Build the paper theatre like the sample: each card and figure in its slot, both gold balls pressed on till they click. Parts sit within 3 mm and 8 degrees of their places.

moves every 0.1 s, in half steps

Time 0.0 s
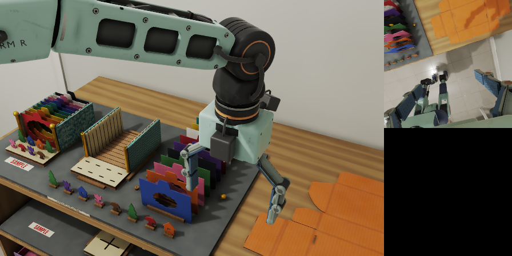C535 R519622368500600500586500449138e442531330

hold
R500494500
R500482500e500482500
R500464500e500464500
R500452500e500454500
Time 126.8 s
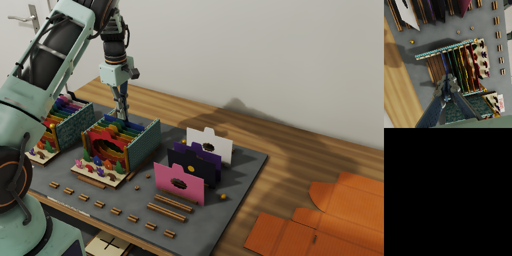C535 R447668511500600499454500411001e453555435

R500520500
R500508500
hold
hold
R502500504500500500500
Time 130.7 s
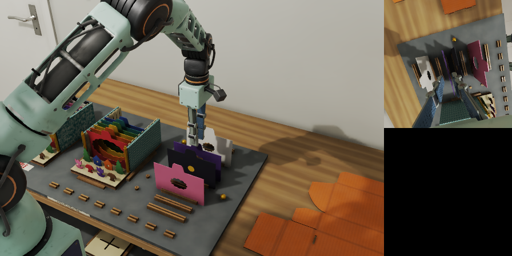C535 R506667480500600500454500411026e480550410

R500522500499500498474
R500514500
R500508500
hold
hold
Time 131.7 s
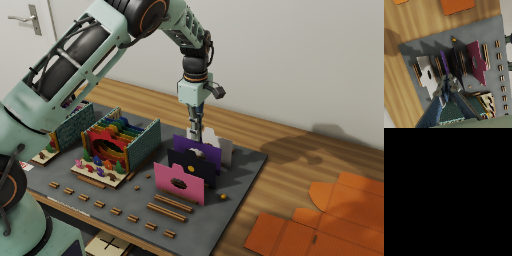C535 R505663480501600500454500411001e478547409

R478422514
R467430519501500502500
R454440529
R445446534
R433454541
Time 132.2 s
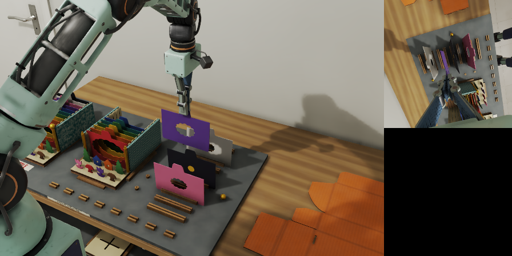C535 R495644486500600500454500411001e471540408

R423464548
R416474553e468502532
R411480555e470506535
R407486557e467510539
R407488557e462512541
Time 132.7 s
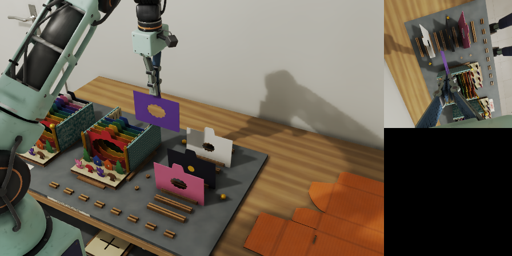C535 R475638499501600500454500411001e462540417

R405490558e461516544
R409492556e461520544
R421502549e466524542
R437514540
R462524524
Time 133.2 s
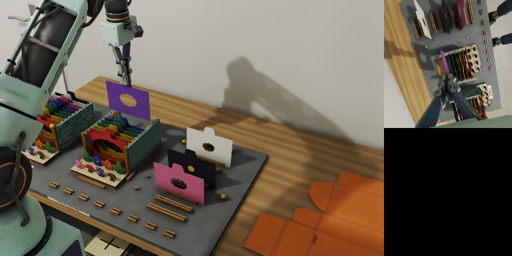C535 R450637514501600500454500411001e452546429

R485528511
R497518503
hold
hold
hold
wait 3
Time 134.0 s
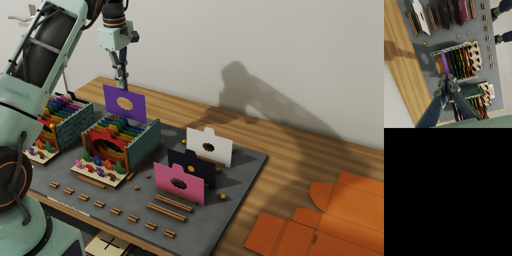C535 R448641515501600500454500411001e451548430

R502512499
R502522499
R503526501
R501528502499500498500
R500542500
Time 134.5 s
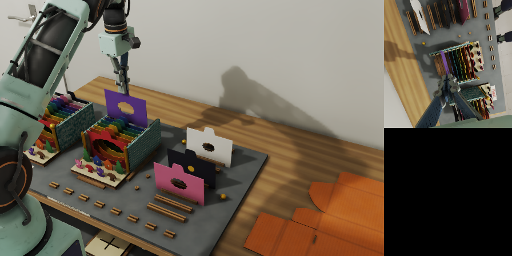C535 R449646516501600500454500411001e452550432

R500558500
R500574500
R500576500e512532517
R500570500
R500554500
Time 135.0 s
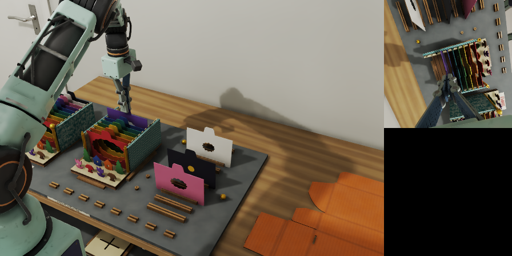C535 R449664516501600499454500411001e453557436

R500534500
R500522500
hold
R500502500
hold
hold
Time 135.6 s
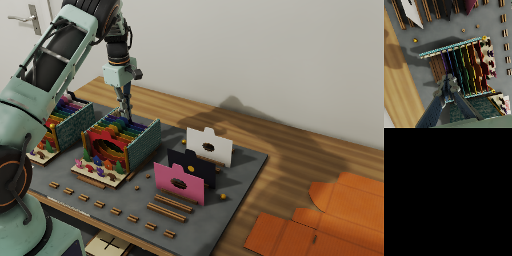C535 R449670515501600500454500411001e453560437

R502502504
R502500505500500500510
R502500505500500500506
hold
hold
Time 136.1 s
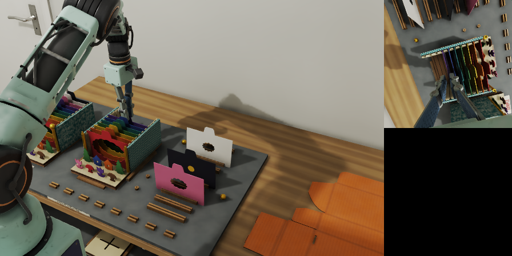C535 R449670516501600500454500411012e453560438

hold
hold
R499482498
R501460497
R504444494
R509440487500500500514
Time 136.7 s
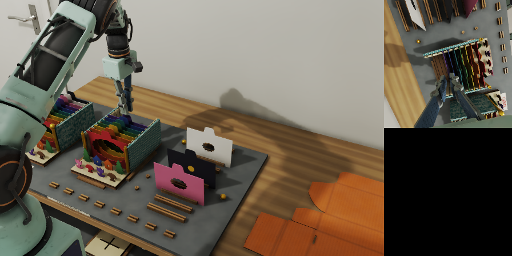C535 R449664516501600500454500411012e453556436

R521448473
R531462457e525460458
R544478436
R555490423
R560498414
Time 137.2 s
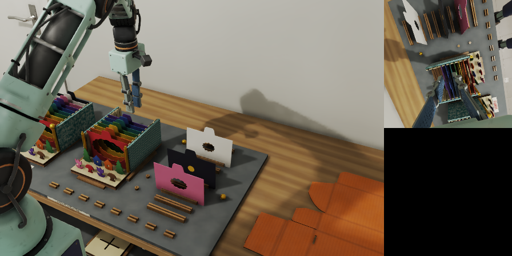C535 R459653502502600500454501411026e459544423

R562504413499500503500
R562510413
R564514412e528474441
R564514412e527478442
R562514413e524482445
